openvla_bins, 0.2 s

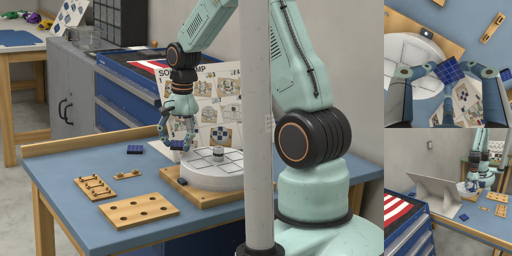R -33 41 1489, -4 94 33, -48 -31 82, 53, tips 0 -35 146, 29 17 146, -31 18 146. Base. Camera 655, 4 -94 -34

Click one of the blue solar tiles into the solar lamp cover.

147 135 107 130 76 110 68 128 128 128 128 128 128 128 128 128 128 128 128
